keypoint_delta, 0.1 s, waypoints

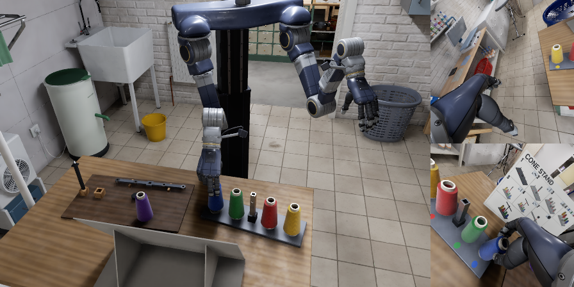R -26 766 841, 0 100 0, -13 0 -99, 36, tips 15 20 124, 24 70 126, 6 71 125, -10 43 56, -22 42 51. L 448 592 973, 0 100 0, -26 0 97, 96, tips 15 12 123, 21 -106 124, 4 -106 125, -13 -107 122, -28 -104 102. Base. Camera 1756, -2 57 82, 100 4 0

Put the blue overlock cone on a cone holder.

R500508500498499485502499514t502515497i499491498m500495498r501499500l500500500 L500500500 B500500500
